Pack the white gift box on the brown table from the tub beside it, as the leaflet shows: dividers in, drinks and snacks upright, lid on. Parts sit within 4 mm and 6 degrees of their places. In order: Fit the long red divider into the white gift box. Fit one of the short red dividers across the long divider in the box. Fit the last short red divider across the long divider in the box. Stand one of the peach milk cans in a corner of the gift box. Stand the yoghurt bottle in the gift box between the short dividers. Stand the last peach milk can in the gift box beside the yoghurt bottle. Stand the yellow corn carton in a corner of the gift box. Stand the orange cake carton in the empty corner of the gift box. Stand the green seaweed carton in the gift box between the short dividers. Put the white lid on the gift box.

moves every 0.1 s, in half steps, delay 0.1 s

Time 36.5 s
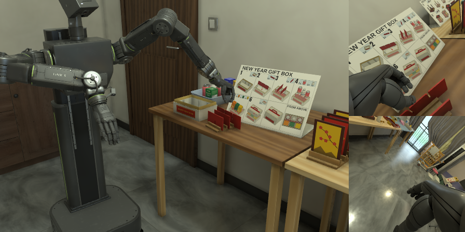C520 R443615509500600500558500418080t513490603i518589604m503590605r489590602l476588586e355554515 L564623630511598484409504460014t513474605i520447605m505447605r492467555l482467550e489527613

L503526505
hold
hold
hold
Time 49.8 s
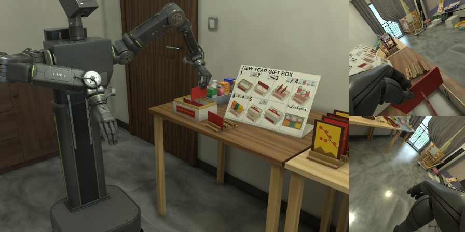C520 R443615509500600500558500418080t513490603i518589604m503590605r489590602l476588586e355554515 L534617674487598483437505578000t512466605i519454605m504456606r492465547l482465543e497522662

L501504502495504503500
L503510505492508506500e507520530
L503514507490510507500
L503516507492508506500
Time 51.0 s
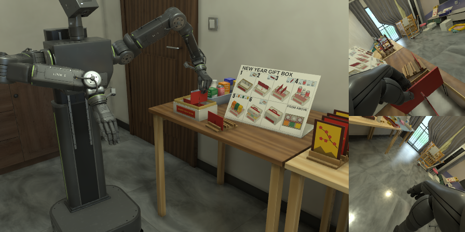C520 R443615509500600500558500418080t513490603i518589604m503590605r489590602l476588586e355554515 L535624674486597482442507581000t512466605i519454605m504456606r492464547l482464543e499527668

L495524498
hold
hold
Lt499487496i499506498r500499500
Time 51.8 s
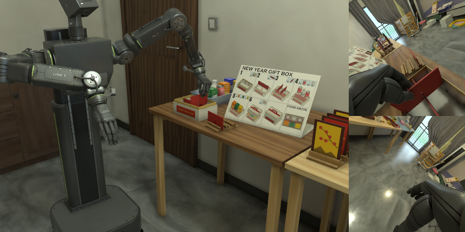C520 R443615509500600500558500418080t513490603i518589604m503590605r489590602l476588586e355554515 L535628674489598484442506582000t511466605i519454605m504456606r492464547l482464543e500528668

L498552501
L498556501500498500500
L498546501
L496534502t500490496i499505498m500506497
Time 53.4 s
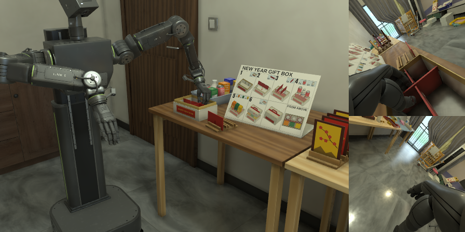C520 R443615509500600500558500418080t513490603i518589604m503590605r489590602l476588586e355554515 L534641674489598484442506581015t513475604i520447605m505447605r492466553l482467548e502537673

Ll500500501
L498492501
L498472501
L497448499502496499500l500500501
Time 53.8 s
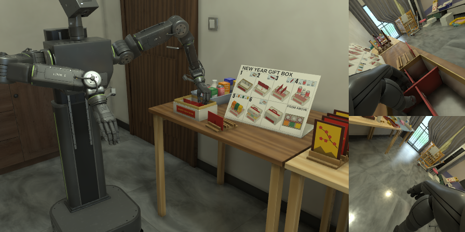C520 R443615509500600500558500418080t513490603i518589604m503590605r489590602l476588586e355554515 L535640674489598484442506581014t513474604i520447605m505447605r492466556l482467549e502537673

L498424492502482499500
L500414480500468500500
L503418468498458501500
L505430458498454501500
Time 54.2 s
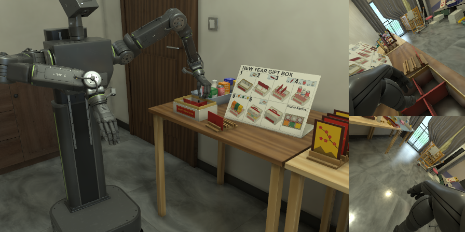C520 R443615509500600500558500418080t513490603i518589604m503590605r489590602l476588586e355554515 L535628672491598484433506574014t513474604i520447605m505447605r492466556l482467550e500527668

L508444450498452501500e462436456
L510452445498452501500
L510460440498454501500
L509468438500454500500
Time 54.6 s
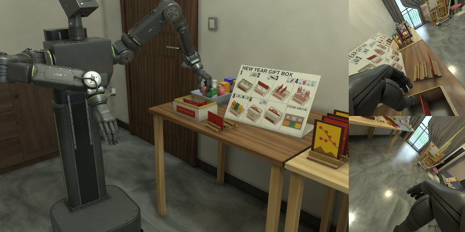C520 R443615509500600500558500418080t513490603i518589604m503590605r489590602l476588586e355554515 L537618663496598481415506552014t513474604i520447605m505447605r492466556l482467550e493516660

L510474436500454500500
L510480436498454501500
L510486436498454501500
L508492437498454501500
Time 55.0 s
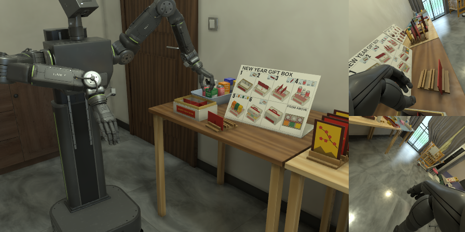C520 R443615509500600500558500418080t513490603i518589604m503590605r489590602l476588586e355554515 L540614652501598480404506526014t513474604i520447605m505447605r492466556l482467550e488510650

L509496434498454501500
L510500436498454501500
L508508437500454500500e475526375
L509514438500454500500e472538370
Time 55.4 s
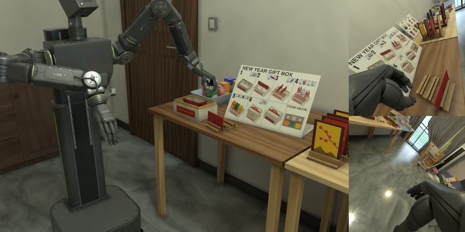C520 R443615509500600500558500418080t513490603i518589604m503590605r489590602l476588586e355554515 L542614641505598480400505499014t513474604i520447605m505447605r492466556l482467550e485509635

L508522441500454500500e470550370
L510530445497454499500e469562377
L507542453497454499500e469576382
L506550460499456498500e470586393
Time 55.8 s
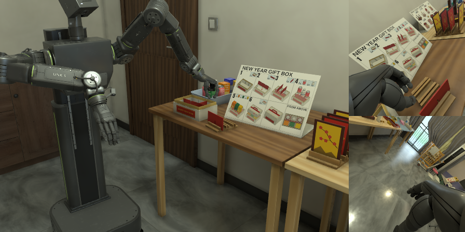C520 R442615509500600500558500418080t513490603i518589604m503590605r489590602l476588586e355554515 L544618631510598482404505471014t513474604i520447605m505447605r492466556l482467550e480516613

L502554471500462500500e478582415
L500548482500472500500
L499530494500484500500
L498514501
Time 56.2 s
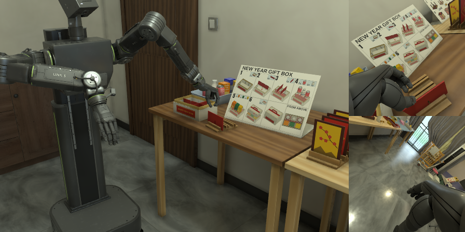C520 R442615509500600500558500418080t513490603i518589604m503590605r489590602l476588586e355554515 L545627626514598484413505451014t513474604i520447605m505447605r492466556l482467550e476529598

hold
hold
hold
L500522500
L500546500
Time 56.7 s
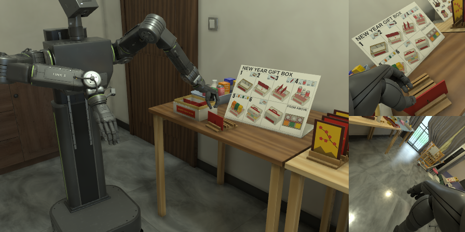C520 R442615509500600500558500418080t513490603i518589604m503590605r489590602l476588586e355554515 L545628626514598485413505450014t513474604i520447605m505447605r492466556l482467550e476531596

L500556500
L499550503t500498500i500501500m500503500
L499532503t500496500i500503500m500505500
L496516502499500498500t500496500m500505500
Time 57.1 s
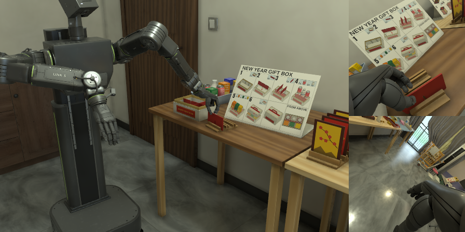C520 R443615509500600500558500418080t513490603i518589604m503590605r489590602l476588586e355554515 L545636625514598485413505450014t513474604i520448605m505448605r492466556l482467550e478540594

L498506501t500496500i500504500m500505500
Lt500496500i500504500m500505500
Lt500496500m500505500
Lt500496500i500504500m500504500
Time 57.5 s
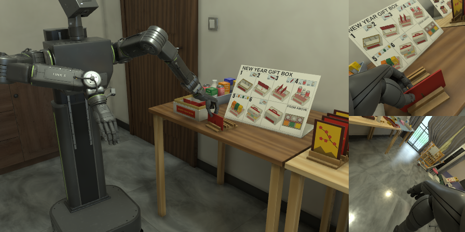C520 R442615509500600500558500418080t513490603i518589604m503590605r489590602l476588586e355554515 L545639625515598484413505450003t513469604i520452605m505454606r492466556l482467550e478543592

Lt500501500i500504501m500500499
L498498501i500504500m500500499
Lt500495499i499501499m500503499
L498494501t501490497i499501498m500506498r500500498l501500499
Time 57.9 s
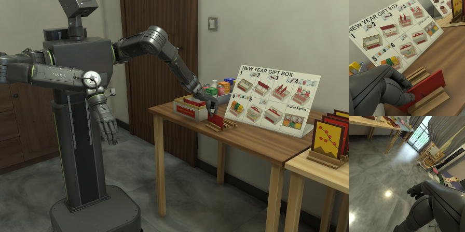C520 R442615509500600500558500418080t513490603i518589604m503590605r489590602l476588586e355554515 L545638625515598484413505450002t513470605i521456606m505455605r492466556l482467550e478543592

L499474503t501485495i499502498m499507497l501500498
L497450504500502500500i499504498m499507496r500500497
L496422511500514500500t501488496m499508496l500500498
L492406521500526500500t501489496r500500498l500500498e497404550
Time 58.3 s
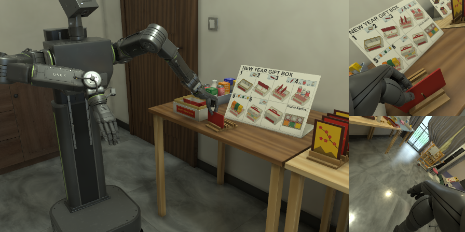C520 R443615509500600500558500418080t513490603i518589604m503590605r489590602l476588586e355554515 L545635626515598484413505450000t513467604i520455605m505456606r492466554l483467548e477539593

L487406539500538500500r500500498l500500498e507402567
L482418552500544500500e514410577
L479432565500546500500r500500498l500500498
L477442573500546500500
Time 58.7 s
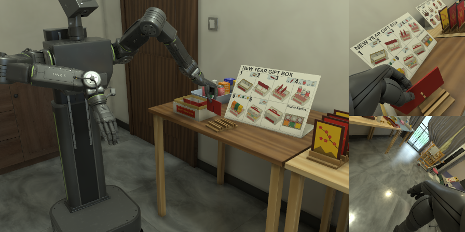C520 R442615509500600500558500418080t513490603i518589604m503590605r489590602l476588586e355553515 L544620631512598482405505468000t513467604i520455605m506457605r492466551l482467546e477523603

L474450576500546500500r500500498l500499498
L471456580500546500500
L472464582500546500500i499504499r500499498
L471468584500546500500
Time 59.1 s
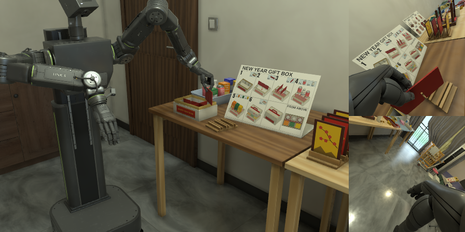C520 R442615509500600500558500418080t513490603i518589604m503590605r489590602l476588586e355553515 L539610643507598480400506495000t513467604i520455605m506457605r492466549l482466544e481514618

L471476584500546500500
L471480584500546500500r499499499l500499499e527490591
L471486584500546500500
L471490584500546500500
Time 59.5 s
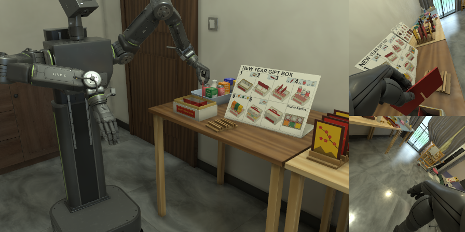C520 R443615509500600500558500418080t513490603i518589604m503590605r489590602l476588586e355554515 L534606657501598479403506523000t513467604i520455605m506457605r492465548l482465544e486510633

L471498584500546500500
L471504580500546500500e524516588
L474512576500546500500e516516596
L474520572500546500500e515522594
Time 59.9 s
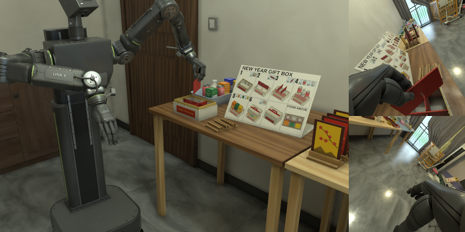C520 R443615509500600500558500418080t513490603i518589604m503590605r489590602l476588586e355554515 L529605671496598479413506548000t513467604i520455605m506457605r491464547l482465543e491512648

L477532564500546500500e515528593
L481542553500546500500e515534584
L486548537500538500500
L490546522502528499500
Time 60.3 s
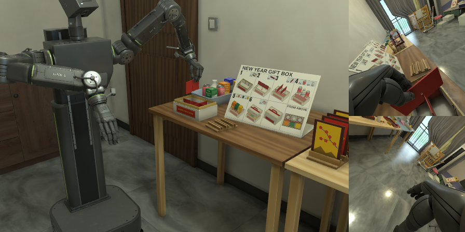C520 R443614509500600500558500418080t513490603i518589604m503590605r489590602l476588586e355554515 L525610683490598481429507571000t513467604i520455605m506457605r491464547l482465543e493516665

L493530510502516499500
hold
hold
L498498501t499489496i499503499m499508496
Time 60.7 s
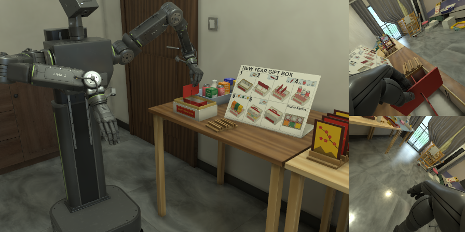C520 R443615509500600500558500418080t513490603i518589604m503590605r489590602l476588586e355554515 L524616686488598483439506579000t513467604i520455605m506457605r491464547l482465543e495521671

hold
L498500501498502501500
L500506504494504505500
L503510505488508508500
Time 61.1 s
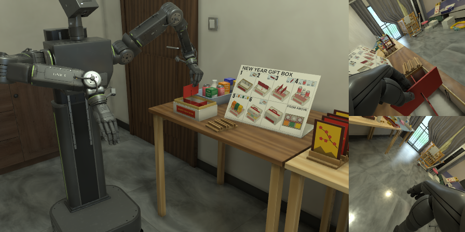C520 R443615509500600500558500418080t513490603i518589604m503590605r489590602l476588586e355554515 L524617686487598483439506579000t513467604i520454605m506457605r491464547l482465543e495521671

L503514507485508509500
L503516507486508509500
L500518504
L498518501
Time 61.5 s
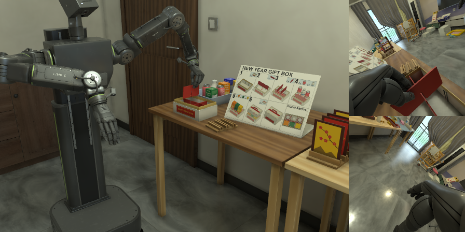C520 R443615509500600500558500418080t513490603i518589604m503590605r489590602l476588586e355554515 L525619686482595476443509581000t513467604i520454605m506457605r491464547l482465543e497527675

L497514499501500497500
L497512499504500494500
L495512498507500492500m498509495
L492514497508500489500
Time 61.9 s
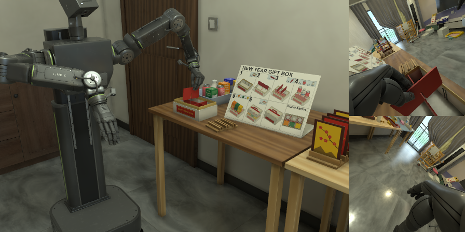C520 R443615509500600500558500418080t513490603i518589604m503590605r489590602l476588586e355554515 L525622687481595476443510582000t513467604i520454605m506457605r491464547l482465543e498529676

L491522495508500489500
L491528495507500492500
L495524498
L496512500503500496500
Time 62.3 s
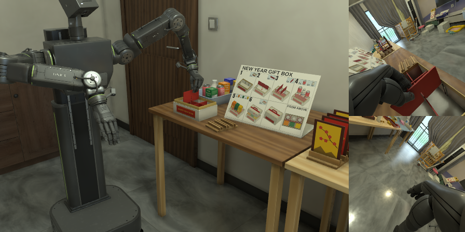C520 R443615509500600500558500418080t513490603i518589604m503590605r489590602l476588586e355554515 L524626686487597480444509582000t513467604i520454606m504458605r491464547l482465543e498528676

Lt499489496m500507496
L498506501
hold
L498502501
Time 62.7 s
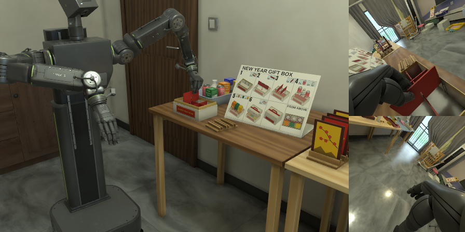C520 R442615509500600500558500418080t513490603i518589604m503590605r489590602l476588586e355554515 L524627686488598481444509583000t513467604i520454605m505458605r491464547l482465543e498529676

L498482501
L498460501
L497448499497508499500
L496448500496514500500
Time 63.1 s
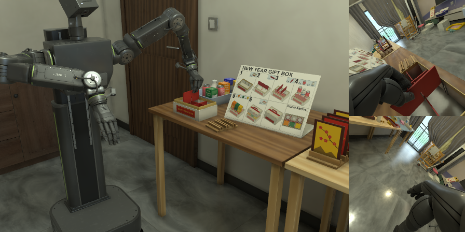C520 R443615509500600500558500418080t513490603i518589604m503590605r489590602l476588586e355554515 L524624686488598481444509582000t513467604i520454606m505457605r491464547l482465543e497527675

L494466501496514500500
L496482502
hold
Lt498489496
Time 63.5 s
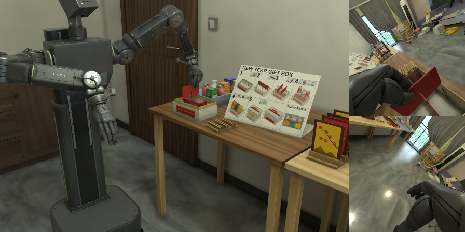C520 R442615509500600500558500418080t513490603i518589604m503590605r489590602l476588586e355554515 L524618686487597480450511586000t513467604i520454606m505457605r491464547l482465543e496524673

hold
hold
L499502503495500504500
L503506505490500511500
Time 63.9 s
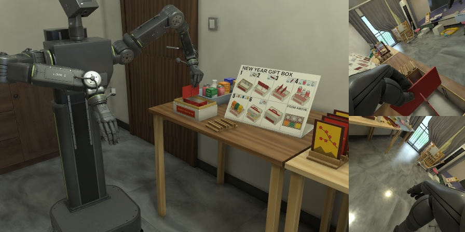C520 R443615509500600500558500418080t513490603i518589604m503590605r489590602l476588586e355554515 L524618686487597480450511586000t512467604i520454606m505457605r491464547l482465543e496524673

L503510507489500514500
L503510507490500511500e505524524
L502512504
L498514501496500502500
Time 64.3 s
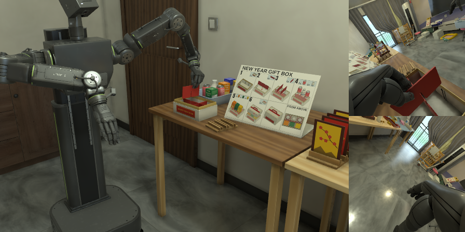C520 R443615509500600500558500418080t513490603i518589604m503590605r489590602l476588586e355554515 L525619687481595475449512585000t512467604i520454606m505457605r491464547l482465543e497528676

L497512499501500497500
L497512499504500494500
L495512498507500492500
L492516497507500492500
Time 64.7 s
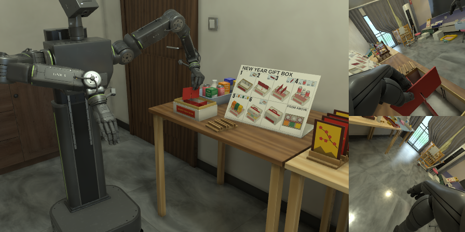C520 R443615509500600500558500418080t513490603i518589604m503590605r489590602l476588586e355554515 L525622687481595474449513585000t512467604i520454606m505457605r491464547l482465543e497530678

L491524495509500491500
L491530495507500490500
L495524498
L496512500
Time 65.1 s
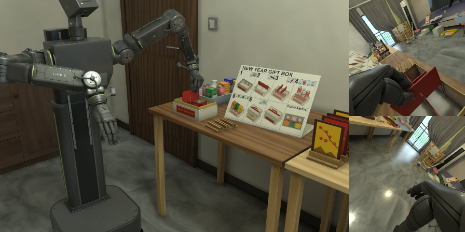C520 R443615509500600500558500418080t513490603i518589604m503590605r489590602l476588586e355554515 L524626686486597479450511586000t512467604i520454606m505457605r491464547l482465543e498530678

hold
hold
hold
L497516499
L498538501
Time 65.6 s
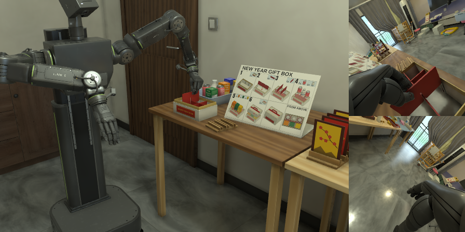C520 R443615509500600500558500418080t513490603i518589604m503590605r489590602l476588586e355554515 L524627686487597479450512586000t512467604i520454606m505457605r491464547l482465543e498530678

L498554501500498500500
L498558501
L497548499
L496534500t498492497i500503499m500506497
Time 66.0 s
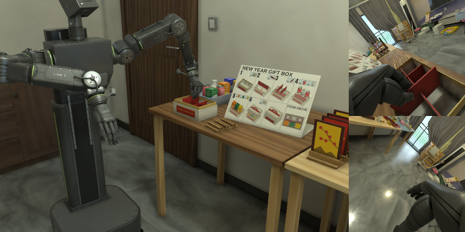C520 R443615509500600500558500418080t513490603i518589604m503590605r489590602l476588586e355554515 L524635686487597479450511586000t512467604i520454606m505457605r491464547l482465543e499536681

L496518502t499497499i500501500m500502499
L498510501t500501500i500499500m500499500
Lt500501500i500498500m500499500
Lt500502500i500498500m500498500
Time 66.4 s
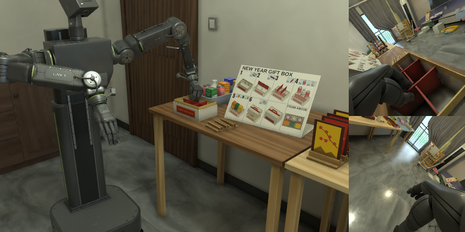C520 R443615509500600500558500418080t513490603i518589604m503590605r489590602l476588586e355554515 L524640686487597479449511585000t513468605i520453606m505457605r491464547l482465543e500539683

Lt500502500i500497500m500498500
Lt500505500i500495500m499493500r500500501l500501501
Lm500493500r500501504l500500502
Lr500501503l500501503
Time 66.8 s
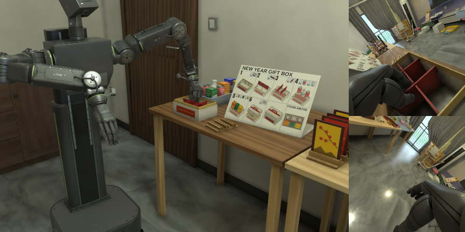C520 R443615509500600500558500418080t513490603i518589604m503590605r489590602l476588586e355554515 L524641686487597479449511586007t513471605i520450606m505453605r491465547l482465543e500540683

Lm501497500r500501505l501503503
L497486499l501502504
L497462499r500500504
L502438508504490498500t500505500i500496500m500495500r500500502l500500502
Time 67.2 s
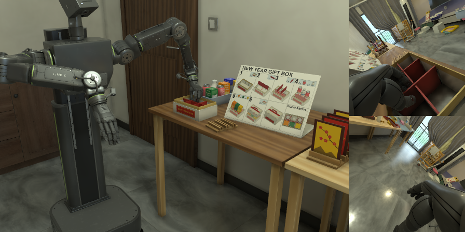C520 R443615509500600500558500418080t513490603i518589604m503590605r489590602l476588586e355554515 L524640686487597479449511586014t513474605i520447606m505448605r491466553l482468547e500539683

L508422527507478497500t500510500i500490500m500490500r500500502
L518422547511466495500t500515500i500485500m500485500l500500501
L529432566513460494500t500517500i500483500m500483500
L538448582513456494500t500515500i500486500m500486500
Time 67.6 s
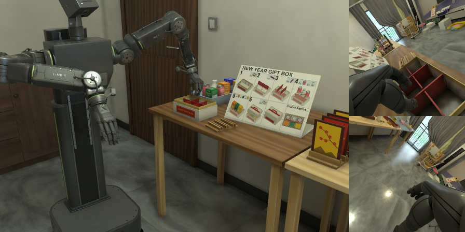C520 R443615509500600500558500418080t513490603i518589604m503590605r489590602l476588586e355554515 L526629689491598482441509580032t513483605i520438606m505438605r491466555l482468549e498531678

L545462592513456494500e493494510
L548474597514456496500
L549482601515456495500e509522509
L551492604516456497500e517538508
